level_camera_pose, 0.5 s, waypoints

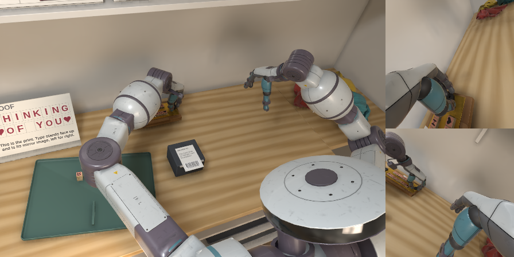R 356 773 950, 0 100 0, -39 0 92, 119, tips 21 -14 152, 30 130 154, 6 130 155. L 28 970 1061, 0 100 2, -42 2 -91, 17, tips 22 -39 153, 33 -77 155, 9 -77 154. Base. Camera 1018, 9 72 69, 99 -12 0
R589693487500600500461500592119t500500500i500500500m500500500 L507742515500600502458502409017t500500500i500500500m500500500 B500500500

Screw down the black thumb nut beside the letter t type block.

L507742516501600500410501457003t500496499i500502499m500502499
